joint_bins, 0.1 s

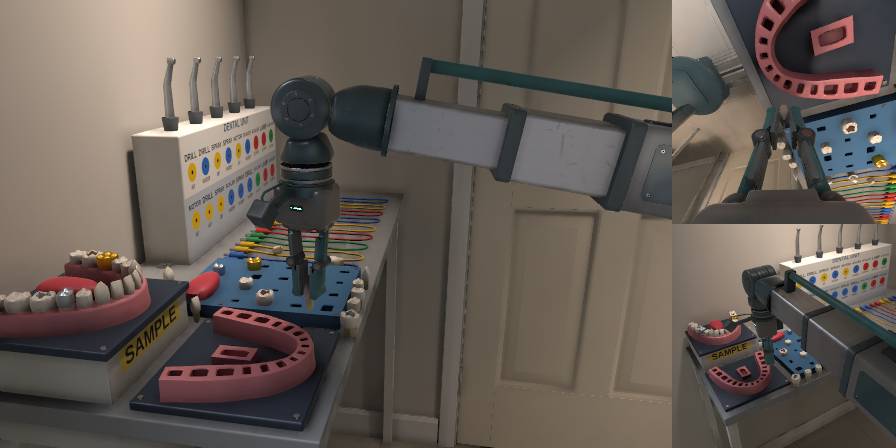R joints -3 99 98 107 0 -99 -71, 706 29 953, 0 -1 -100, 96 -28 0, 12. Torso joints 584. Base. Camera 538 674 1241, 19 -94 -30, -98 -20 -1

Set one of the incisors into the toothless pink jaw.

124 127 128 128 128 129 130 30 128 128 128 128
